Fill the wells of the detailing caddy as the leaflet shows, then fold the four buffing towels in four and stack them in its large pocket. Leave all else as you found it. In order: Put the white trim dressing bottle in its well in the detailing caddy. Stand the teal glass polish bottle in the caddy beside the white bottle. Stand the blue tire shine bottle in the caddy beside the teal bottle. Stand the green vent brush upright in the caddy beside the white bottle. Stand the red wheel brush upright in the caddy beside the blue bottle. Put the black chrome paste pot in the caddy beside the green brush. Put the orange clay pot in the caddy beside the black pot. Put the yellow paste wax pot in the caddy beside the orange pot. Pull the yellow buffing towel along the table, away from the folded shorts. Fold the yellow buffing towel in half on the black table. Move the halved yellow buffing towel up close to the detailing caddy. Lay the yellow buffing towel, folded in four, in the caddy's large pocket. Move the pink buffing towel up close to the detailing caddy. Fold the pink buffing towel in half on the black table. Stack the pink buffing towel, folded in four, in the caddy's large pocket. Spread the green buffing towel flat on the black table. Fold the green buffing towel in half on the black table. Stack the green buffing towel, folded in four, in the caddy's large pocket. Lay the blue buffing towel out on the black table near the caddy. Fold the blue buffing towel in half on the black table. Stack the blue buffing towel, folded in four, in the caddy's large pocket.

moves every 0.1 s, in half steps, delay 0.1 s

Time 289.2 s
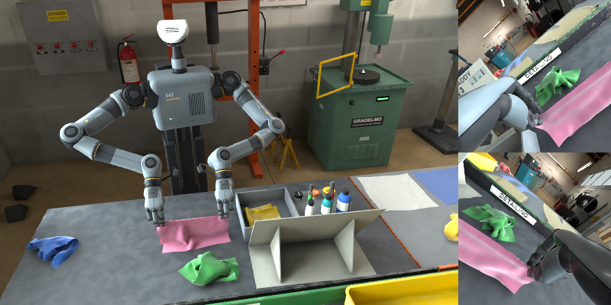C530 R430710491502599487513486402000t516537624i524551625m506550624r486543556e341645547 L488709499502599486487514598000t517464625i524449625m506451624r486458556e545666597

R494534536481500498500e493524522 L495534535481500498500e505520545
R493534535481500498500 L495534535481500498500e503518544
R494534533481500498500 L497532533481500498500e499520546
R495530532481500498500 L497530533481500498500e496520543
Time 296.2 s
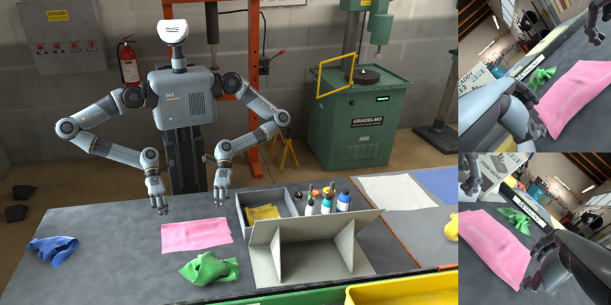C530 R427713517506598481531480407040t517518623i526575625m506576624r487541566e331642559 L484713525499598481505519598040t517482623i526425625m506425624r487460567e554666618

hold
hold
hold
R500508500500502500500t500504500i500496500m500496500 L500508500502496501500t500499500i500501500m500501500
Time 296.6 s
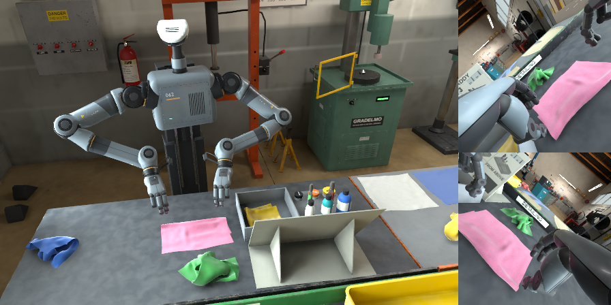C530 R427712517506599484534483407040t517518623i526575625m506576624r487541566e331639558 L484712525499598482507518598040t517482623i526425625m506425624r487460567e555663617

R500516500502506501500 L499516502503494500500t500493500i500503500m500503500r500500499
R500526500504512501500 L498526503503490500500t500498500i500502500m500502500r500500499
R500534500504516501500t500506499i500498500 L496534502504486501500t500496500i500502500m500502500
R500540500504518501500t500501500 L496540502506482499500t501487497i499507499m500507498r500500498
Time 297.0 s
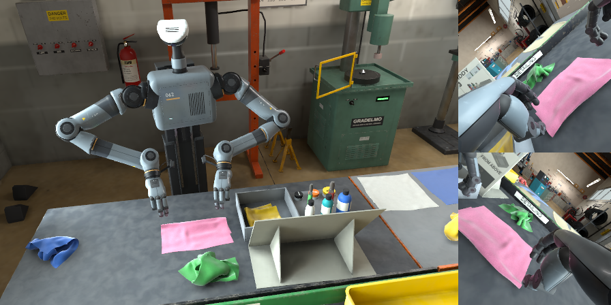C530 R426717517504599486528485405033t517522623i526572625m506572624r487541566e332642558 L484717525499599485501516599034t517478623i526427625m506427624r487460566e554666617

R502542501504518501500t500505500i500497500m500498500 L496542502506482499500t500499500i500501500m500501500r500500501
R502540501504516501500t500498501i500500501m500499501 L498542503504484501500t500491498i500505499m500505499r500500499e481522495
R500536500504512501500i500501500 L498538503504488501500t499507501i500498500m500498501r500500501
R500530500i500501500 L499530502503492500500r500500501
